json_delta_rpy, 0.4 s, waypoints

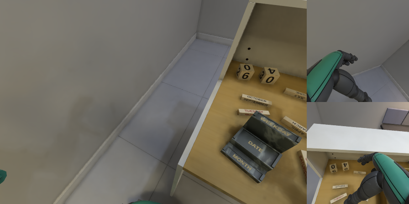R 530 -300 346, 24 41 -88, 81 -58 -4, 96, tips 15 -12 123, 23 106 124, 6 106 125, -10 40 69, -22 38 67. L 540 225 391, 75 -48 -45, -53 -85 4, 96, tips 15 12 123, 21 -106 124, 4 -106 125, -13 -107 122, -28 -104 102. Base. Head 15 40. Camera 169 23 469, 59 20 -78, 26 -96 -5

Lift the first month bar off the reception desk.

{"right": {"position": {"x": -1.5, "y": -3.0, "z": -9.3}, "rotation": {"roll": -0.6, "pitch": 0.3, "yaw": 0.0}, "grip": 0.90, "thumb": {"thumb_x": 0.0, "thumb_y": 9.9, "thumb_z": 1.0}, "index": {"index_x": 0.0, "index_y": -13.0, "index_z": 1.0}, "middle": {"middle_x": 0.0, "middle_y": -10.0, "middle_z": 0.0}, "ring": {"ring_x": 0.1, "ring_y": -0.4, "ring_z": -2.4}, "little": {"little_x": 1.0, "little_y": 1.7, "little_z": -7.0}}, "left": {"position": {"x": 0.0, "y": -0.1, "z": 0.0}}}
